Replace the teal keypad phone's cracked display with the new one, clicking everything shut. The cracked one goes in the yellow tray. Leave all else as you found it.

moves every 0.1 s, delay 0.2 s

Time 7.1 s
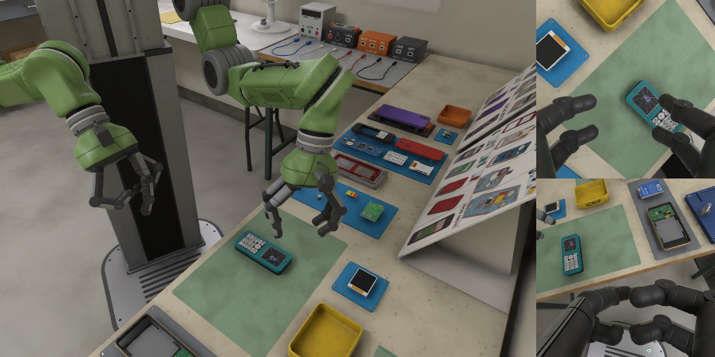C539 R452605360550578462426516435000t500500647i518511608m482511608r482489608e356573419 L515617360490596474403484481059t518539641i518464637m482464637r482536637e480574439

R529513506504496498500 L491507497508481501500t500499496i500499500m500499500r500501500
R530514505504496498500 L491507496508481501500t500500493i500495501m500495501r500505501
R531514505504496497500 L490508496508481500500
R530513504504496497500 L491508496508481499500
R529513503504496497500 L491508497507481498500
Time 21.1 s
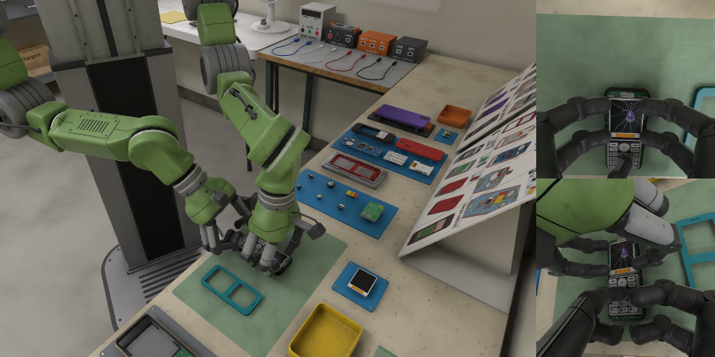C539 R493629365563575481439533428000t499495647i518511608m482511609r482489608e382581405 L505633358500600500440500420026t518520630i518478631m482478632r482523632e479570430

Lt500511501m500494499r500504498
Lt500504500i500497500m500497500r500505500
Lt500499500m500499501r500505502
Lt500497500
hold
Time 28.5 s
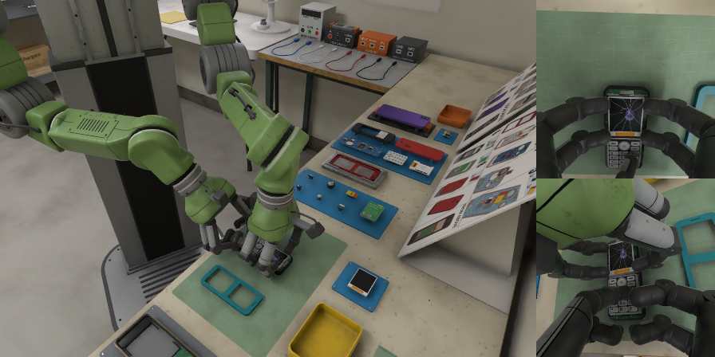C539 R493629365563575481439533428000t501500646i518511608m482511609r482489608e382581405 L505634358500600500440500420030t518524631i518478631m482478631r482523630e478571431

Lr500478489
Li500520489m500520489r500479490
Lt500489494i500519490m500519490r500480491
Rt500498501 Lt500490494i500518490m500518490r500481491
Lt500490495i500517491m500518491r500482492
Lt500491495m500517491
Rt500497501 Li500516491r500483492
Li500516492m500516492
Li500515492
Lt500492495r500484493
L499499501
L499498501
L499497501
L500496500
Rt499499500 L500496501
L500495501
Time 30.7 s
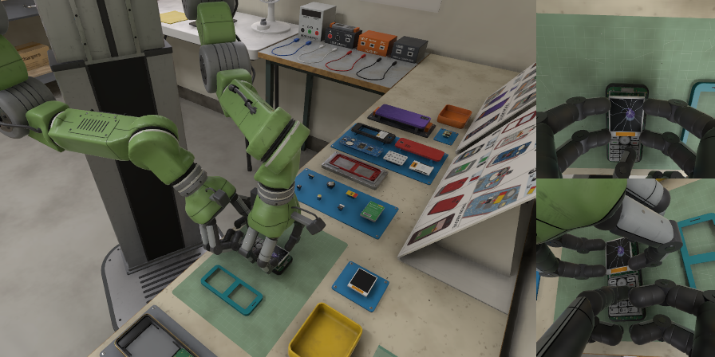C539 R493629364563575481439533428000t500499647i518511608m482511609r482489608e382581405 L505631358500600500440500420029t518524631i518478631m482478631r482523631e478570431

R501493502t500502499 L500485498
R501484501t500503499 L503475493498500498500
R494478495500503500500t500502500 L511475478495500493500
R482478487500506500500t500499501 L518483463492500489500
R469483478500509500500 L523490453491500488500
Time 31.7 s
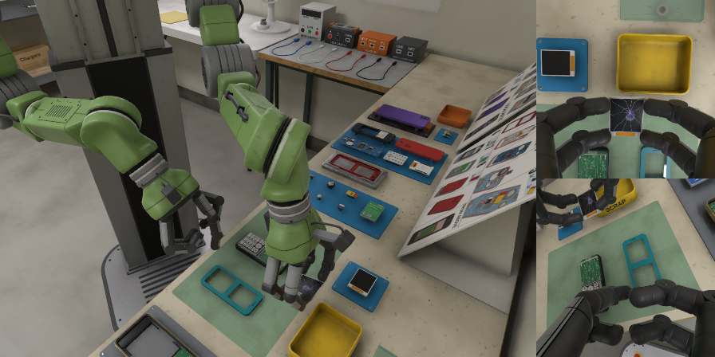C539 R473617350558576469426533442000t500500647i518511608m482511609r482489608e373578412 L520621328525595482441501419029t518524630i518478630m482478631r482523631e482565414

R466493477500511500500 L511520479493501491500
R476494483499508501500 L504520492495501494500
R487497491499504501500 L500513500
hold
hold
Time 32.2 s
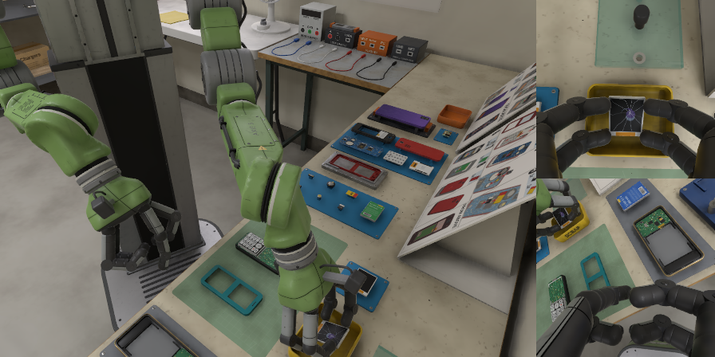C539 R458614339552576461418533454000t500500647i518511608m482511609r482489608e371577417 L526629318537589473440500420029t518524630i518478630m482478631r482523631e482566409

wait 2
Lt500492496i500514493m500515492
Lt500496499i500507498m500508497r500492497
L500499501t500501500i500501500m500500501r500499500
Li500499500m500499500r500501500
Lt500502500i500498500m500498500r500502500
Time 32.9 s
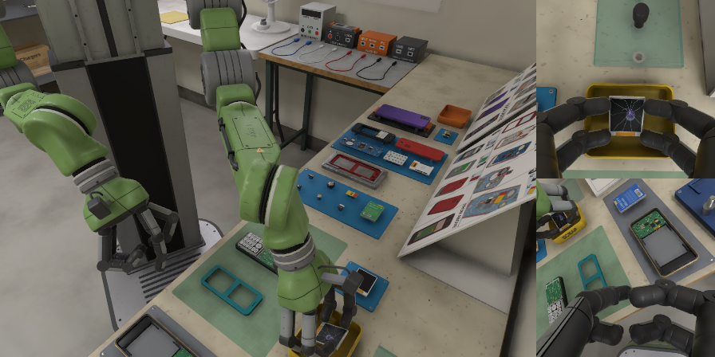C539 R458615339552576460417533454000t500500647i518511608m482511609r482489608e371577417 L526629318537588472440500420030t518524631i518478631m482478631r482523631e482566410

Lt500503500i500497500m500497500r500503500
Lt500504500i500494500m500494500r500505500
hold
Lm500496499
hold
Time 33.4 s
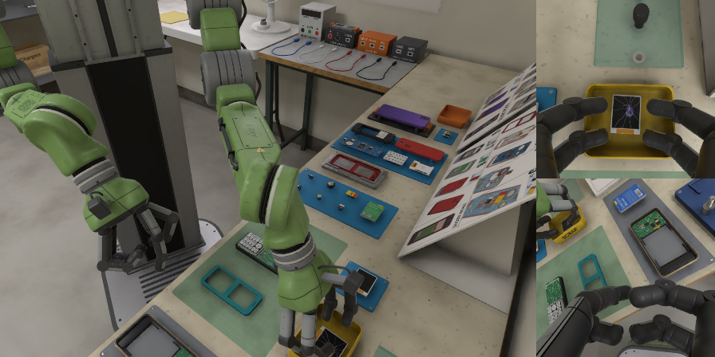C539 R458615339552576460417533454000t500500647i518511608m482511609r482489608e371577417 L526629318537588472440500420039t518528630i518473631m482473631r482527631e482566410

hold
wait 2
L501493502501502500500
L502484504504506500500
L506481509509515500500
L511485515514525500500
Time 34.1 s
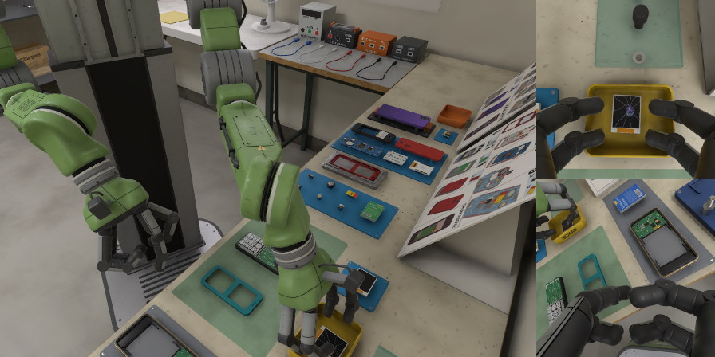C539 R458615339552576460417533454000t500500647i518511608m482511609r482489608e371577417 L526627318536589473437502422041t518529630i518472631m482471630r482528631e482566410

L516491521517532500500
L517496523517535501500
L518499523517536503500e516497499
L518499523516536503500
L517499523514536504500
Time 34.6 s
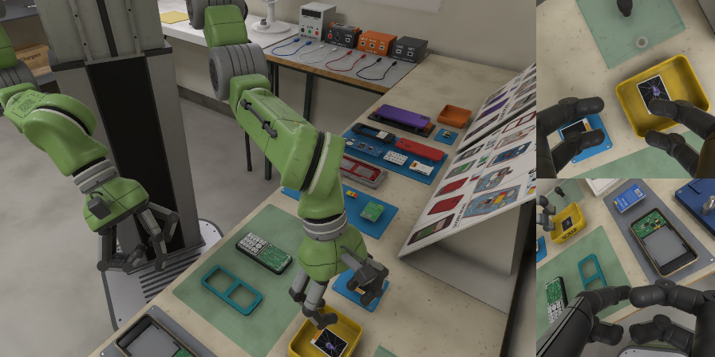C539 R458615339552576460417533454000t500500647i518511608m482511609r482489608e371577417 L533623328522596482406516470041t518529630i518472631m482471630r482528631e488564411

L517500522513536505500
L516504523512537505500
L516507522510537506500
L513509519508532507500
L510508513506525506500
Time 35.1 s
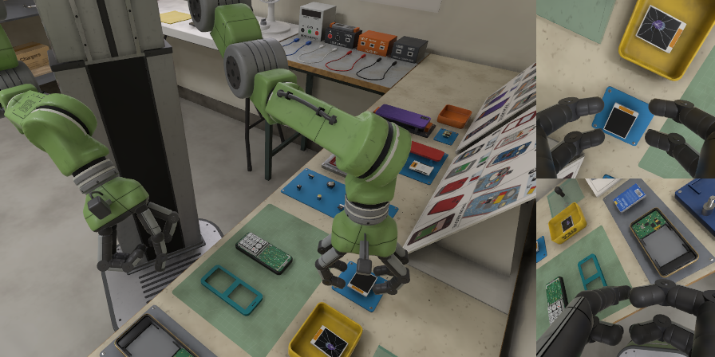C539 R458615339552576460417533454000t500500647i518511608m482511609r482489608e371577417 L541625340506600495407508537041t518529630i518472631m482471630r482528631e497561410

L505506508504516503500
L502502504502507501500
L500500502501502500500
hold
hold
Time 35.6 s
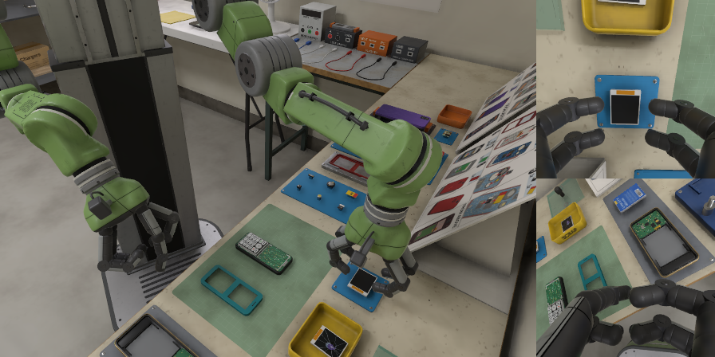C539 R458615339552576460417533454000t500500647i518511608m482511609r482489608e371577417 L544628344500600500420500560041t518529630i518472631m482471630r482528631e501559408

L499504501
L499512501
L500516501
L500513501
L500507501
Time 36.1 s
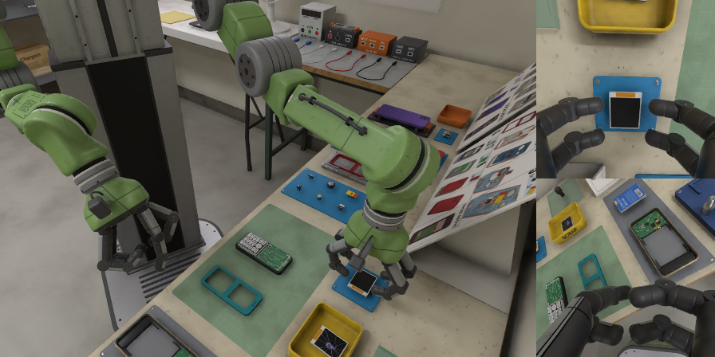C539 R458615339552576460417533454000t500500647i518511608m482511609r482489608e371577417 L544632344500600501420499560041t518529630i518472631m482471630r482528631e501560407

L499502501
hold
L499499501
Lt500497500i500501500r500499500
Lt500493500i500505500m500505500r500494500
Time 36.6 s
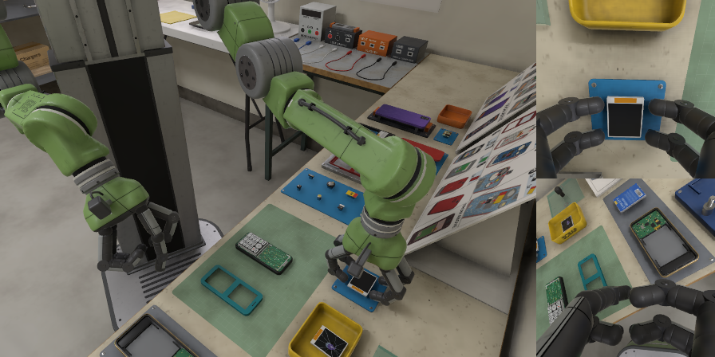C539 R458615339552576460417533454000t500500647i518511608m482511609r482489608e371577417 L544634344500600500420500560041t518529630i518472631m482471630r482528631e501560407

L499499501
Li500505500m500505500r500495500
Li500505500m500505500r500496500
Lt500503500i500501500m500501500r500499500
Lt500500498i500505498m500504498r500494497
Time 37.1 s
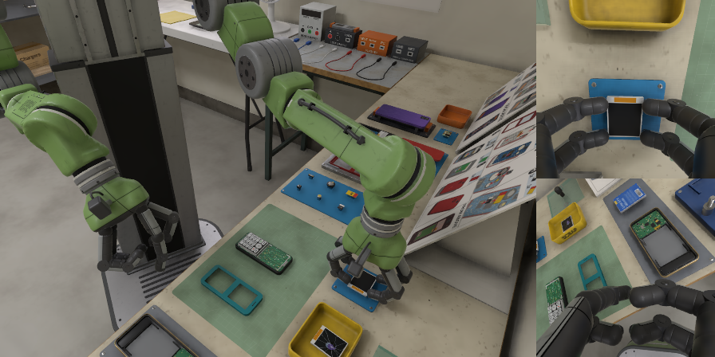C539 R458615339552576460417533454000t500500647i518511608m482511609r482489608e371577417 L544634344500600500420500560030t518523631i518476631m482476630r482523631e501560408

Lm500504498
Lt500497499i500506498m500506498r500493498
L499500500i500507498m500507498r500492498
Lt500496499i500508497m500508497r500491497
Li500509497m500509497r500490496
Lt500495498i500509496r500489495
Li500510496m500510496r500488495
L499498501t501494498i500511495m500511495r500487494
L499494501i500512495m500512495
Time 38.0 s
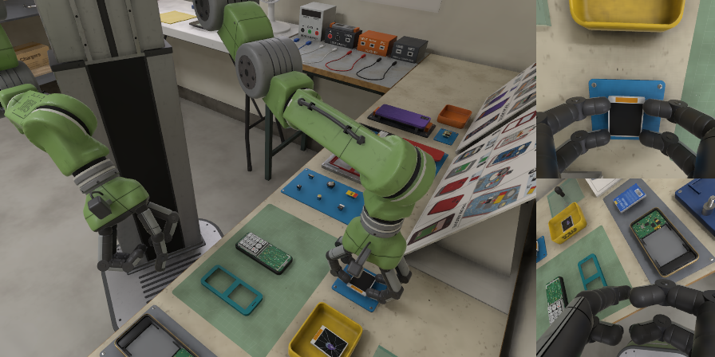C539 R458615339552576460417533454000t500500647i518511608m482511609r482489608e371577417 L544633344500600500420500560030t518523630i518478631m482477630r482522631e501560407

L497486501499507500500t500493497i500513494m500513494r500486493
L493478503500518500500
L483478507500529500500t500492496i500515493m500514493r500484492
L471484511500537500500
Re501499499 L462492515500542500500e477518520
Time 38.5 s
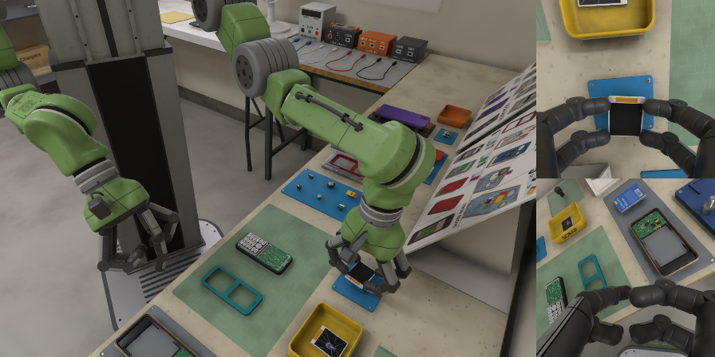C539 R458615339552576460417533454000t500500647i518511608m482511609r482489608e371577417 L541626345500600500435500576030t518523630i518478631m482477630r482522631e498561410

L458497515501543500500e476518521
L457500515501544500500e476515521
L457500515501544500500e478512521
Re500499500 L458503515501543501500e480513521
L459506515501542501500
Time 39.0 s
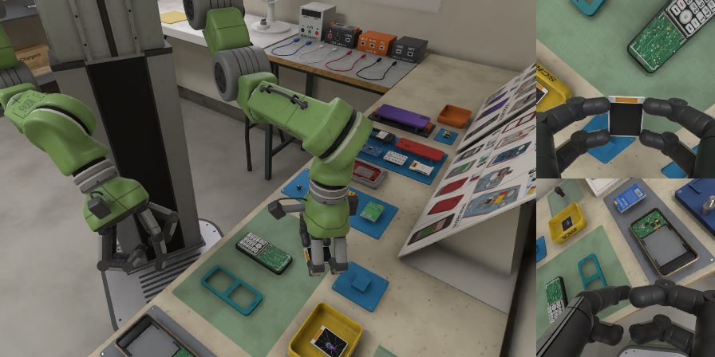C539 R458614339552576460417533454000t500500647i518511608m482511609r482489608e371577417 L520624353501600499506501600030t519523630i518478631m482477630r482522631e486570422

L466509513501537501500
L474511510501530501500
L484509506500519501500
L493505502
hold
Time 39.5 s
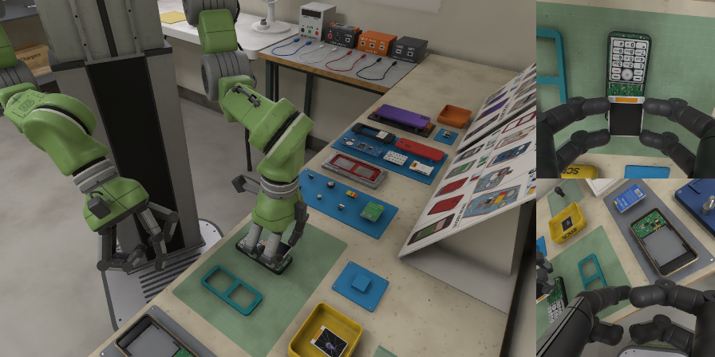C539 R458614339552576460417533454000t500500647i518511608m482511609r482489608e371577417 L505628358500600500560500580030t519523630i518478631m482477630r482522631e479575430

hold
L500500502
L500506501500499499500
L501512501
L501511500501499499500
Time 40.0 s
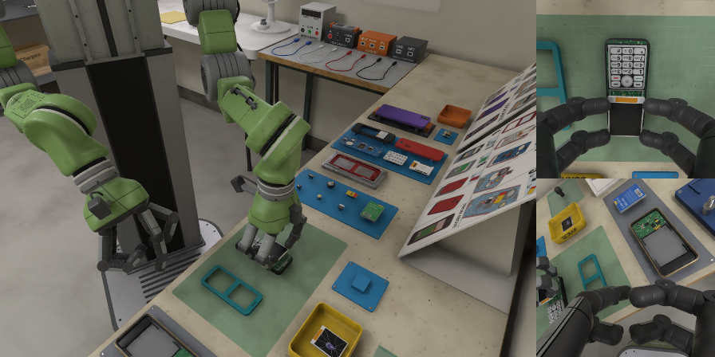C539 R458615339552576460417533454000t500500647i518511608m482511609r482489608e371577417 L505630358500600500561500580030t519523630i518478631m482477630r482522631e479575430

L501507500500499500500
L500505500
L499504501
L499503501
hold
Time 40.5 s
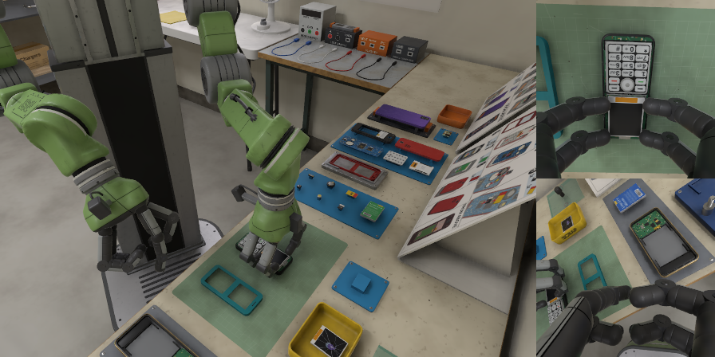C539 R458615339552576460417533454000t500500647i518511608m482511609r482489608e371577417 L505634358501600500560500580030t519523630i518478631m482477630r482522631e479576430

hold
L499501501t500494497i501511496m501511496r501488495
Lt500498499i500504499m500504499r500496499
L499500501t500501500i500499500m500499500r500501500
L499498501t500502500
L496492499t500502500i500497500m500497500r500502500
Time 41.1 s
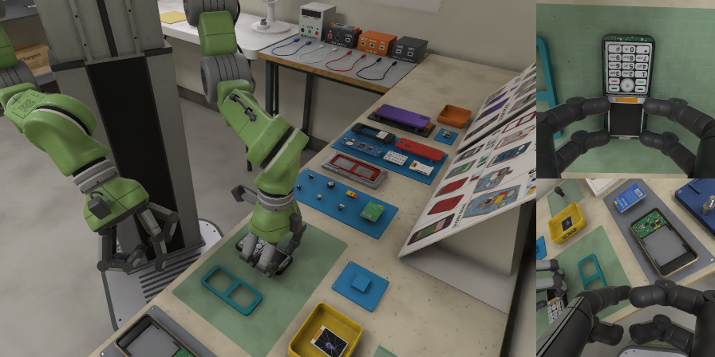C539 R458615339552576460417533454000t500500647i518511608m482511609r482489608e371577417 L505634358501600500560500580030t519524630i518478631m482477631r482523631e479576430

L492485494t500504500i500495500m500496500r500505500
L482486484t500508502i500490502m500491502r500510502
L473492476t500509505i500489505m500490505r500511505
L468497471r500508504
L468499472
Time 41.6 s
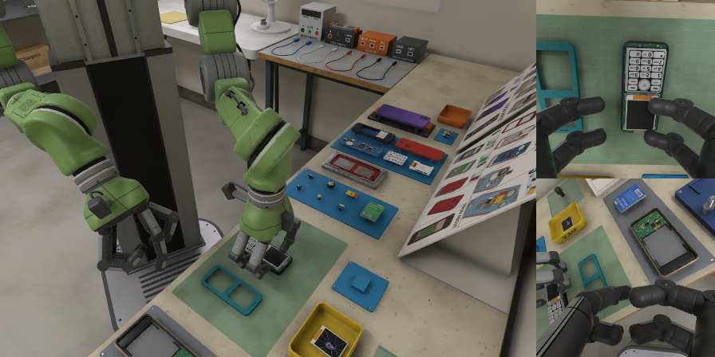C539 R458614339552576460417533454000t500500647i518511608m482511609r482489608e371577417 L498629352501600500560499580047t519532632i518468633m482469633r482531633e478574426

L473499477
L481498484
L490499492499500501500
Lt500501500
hold
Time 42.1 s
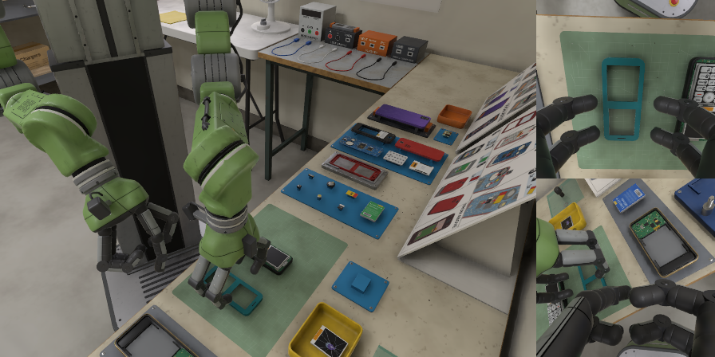C539 R458615339552576460417533454000t500500647i518511608m482511609r482489608e371577417 L487629341501600500560499580054t519535635i518464636m482465635r482535635e476571417

L500499501
L500500500
L501507500
L502514500
L502514501
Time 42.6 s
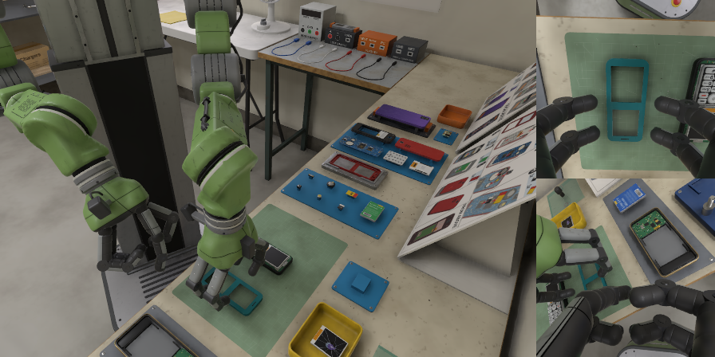C539 R458615339552576460417533454000t500500647i518511608m482511609r482489608e371577417 L487630341500600500560500580055t519536635i518464636m482465635r482535635e476571417

L501510501
L500505501
hold
hold
hold
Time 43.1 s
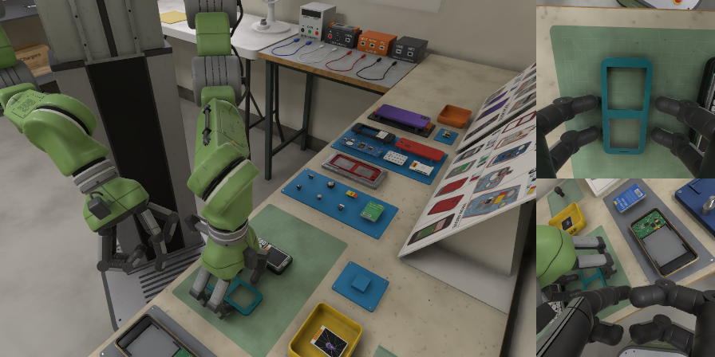C539 R458615339552576460417533454000t500500647i518511608m482511609r482489608e371577417 L487635341500600500560500580055t519536635i518464636m482465635r482535635e476572417

Lt500494495i500505495m500505495r500495495
L500500501t500489495i500511495m500510495r500489495
Lt500499500i500502500m500502500r500498500
L500500501t500498500i500505499m500505499r500495499
Lt500498498i500505497m500505497r500495497
Lt500497496i500504496m500504496r500496496
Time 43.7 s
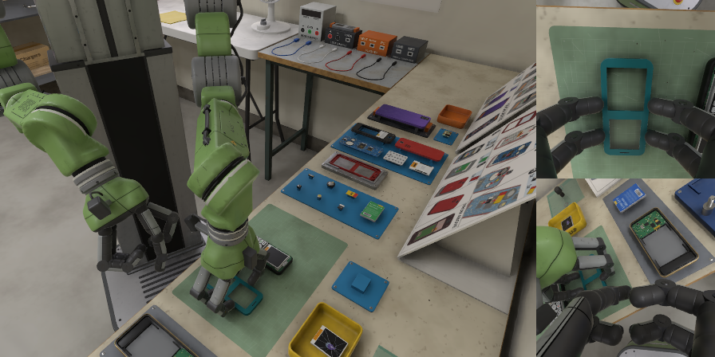C539 R458615339552576460417533454000t500500647i518511608m482511609r482489608e371577417 L487635341500600500560500580043t519530633i518470633m482471633r482529632e476572417

Lt500499498
Lt500498499i500503498
Lt500497499i500504498m500505498r500496499
Li500505498r500495498
Lt500496499i500506498m500506498r500494498
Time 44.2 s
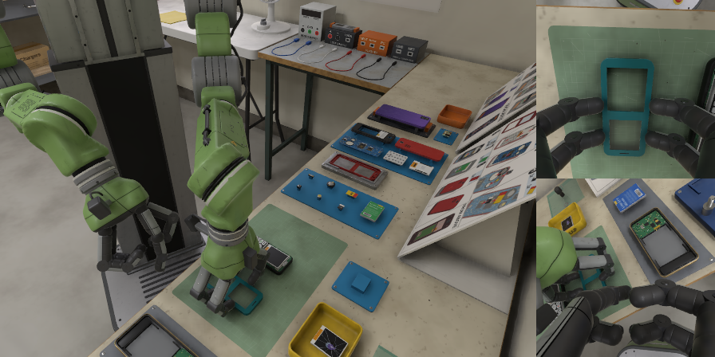C539 R458615339552576460417533454000t500500647i518511608m482511609r482489608e371577417 L487635341500600500560500580041t519529630i518472630m482472630r482528630e476572417

Li500507498m500507498r500493498
Lt500495498i500508497m500508497r500492497
L500495500t500494498i500509497m500509497r500491497
L501490502m500510496r500490496
L507484511t499493497i500510496m500511496r500489496
L514481522500501500500i500511496r500488496
L523486534t500492497m500512495
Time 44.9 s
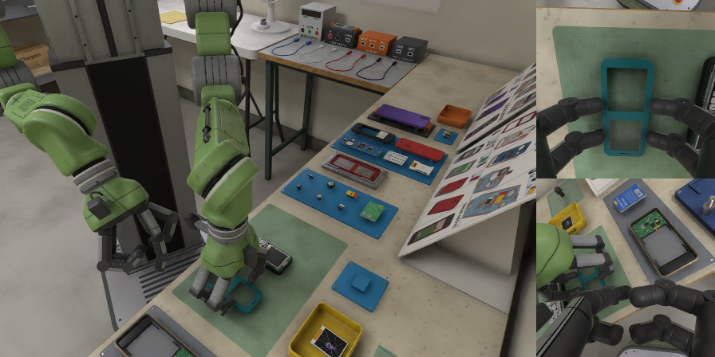C539 R458615339552576460417533454000t500500647i518511608m482511609r482489608e371577417 L488633341500600500560500580041t519529630i518472630m482472630r482528630e476572419

L529494541
L527499538
L520500529
L511501517
hold
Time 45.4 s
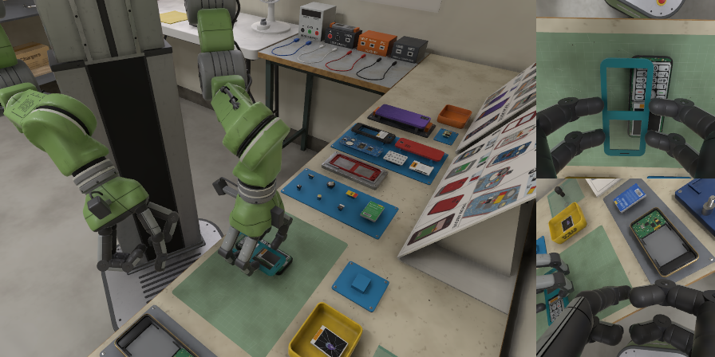C539 R458614339552576460417533454000t500500647i518511608m482511609r482489608e371577417 L499628358500600499560501580041t519529630i518472630m482472630r482528630e477574433

hold
hold
L499507501
L499513501501500499500
L499513502
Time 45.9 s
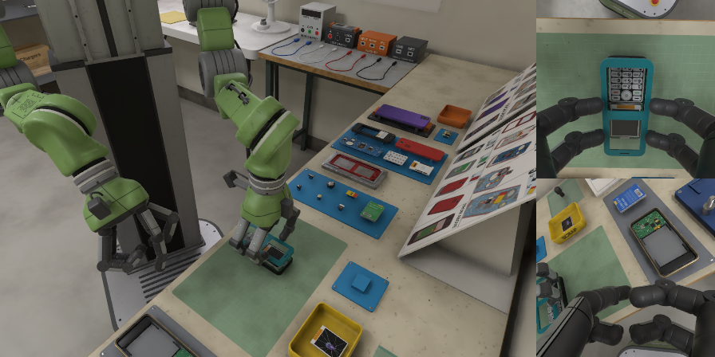C539 R458615339552576460417533454000t500500647i518511608m482511609r482489608e371577417 L501628361500600500560500580041t519529630i518472630m482472630r482528630e477575434

L499508501
L500506501
L500505501
L500507502
L500509502
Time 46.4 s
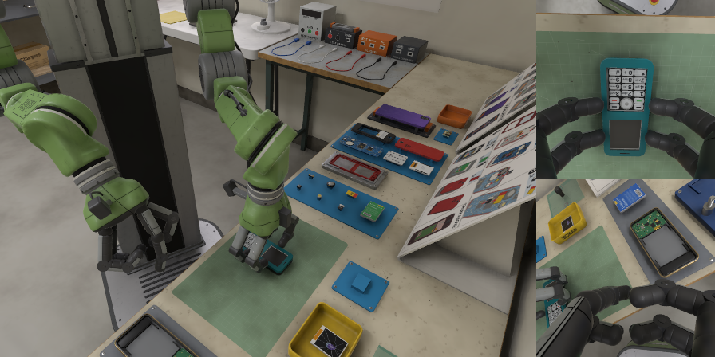C539 R458614339552576460417533454000t500500647i518511608m482511609r482489608e371577417 L501633361501600500561499580041t519529630i518472630m482472630r482528630e477575434

hold
hold
hold
L499506501t500496499i500506498m500506498r500494498
L499504502t500500501i500501500m500501500r500499500
L500502502t500501500i500499500m500499500r500501500
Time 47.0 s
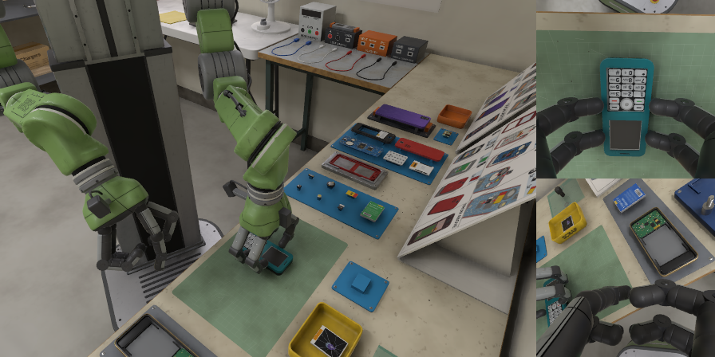C539 R458614339552576460417533454000t500500647i518511608m482511609r482489608e371577417 L501634361501600500561499580041t519529630i518472629m482472630r482528630e477576433

L500500502t500502500i500498500m500498500r500502500
L499499501t500503501i500497502m500497501r500503501
L499496501t500503502i500496503m500496503r500503502
L500486502499500500500t500506507i500492510m500492510r500508510
L500476503497500499500t500510514i500490514m500492514r500509514
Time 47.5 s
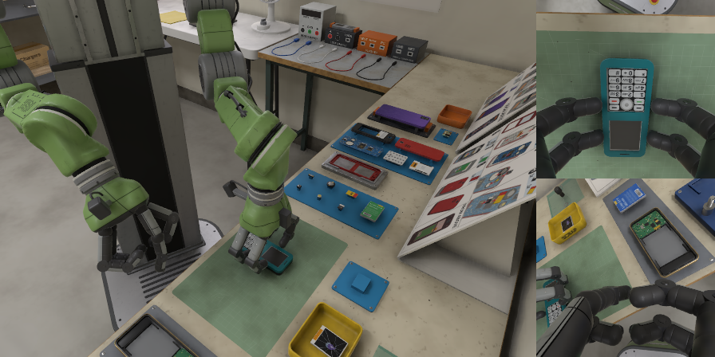C539 R458615339552576460417533454000t500500647i518511608m482511609r482489608e371577417 L501633361501600501561499580047t519532631i518469631m482469630r482531630e477575434

L499473506491500497500m500494510r500506511
L497476509485500495500i500495506m500495506r500505506
L497479513482500494500t500503502
L497479515482500493500t500503501i500499501
L497481518481500493500t499500500m500499501r500501501
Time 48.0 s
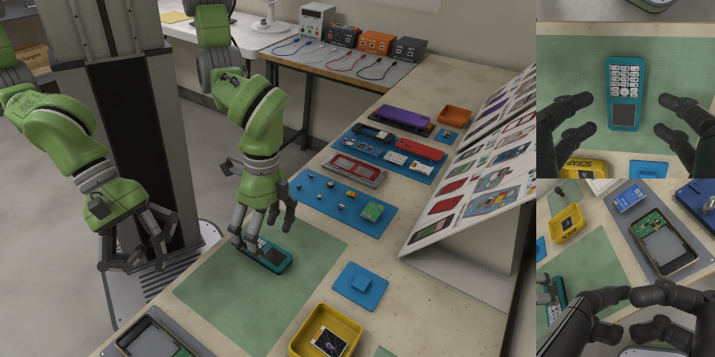C539 R458615339552576460417533454000t500500647i518511608m482511609r482489608e371577417 L501621364507598482561510579069t519542645i518457645m482458644r482542645e473576446

L497483519481500493500t500499500
L497484520481500493500
L497485520482500493500
L498487517485500494500
L499490512488500495500
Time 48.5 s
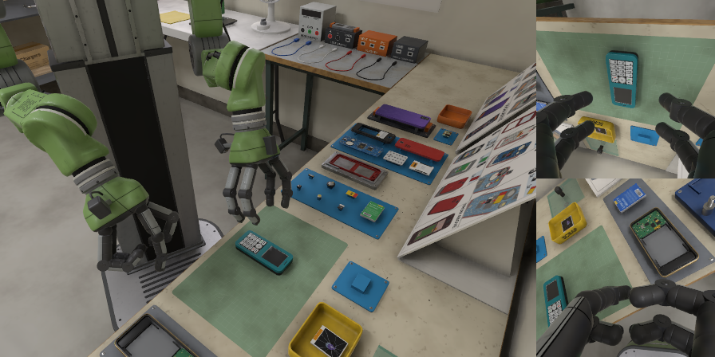C539 R458614339552576460417533454000t500500647i518511608m482511609r482489608e371577417 L499612372518586452563528573070t519543646i518457645m482457645r482543645e463575473

L499495506493500497500
hold
hold
hold
hold
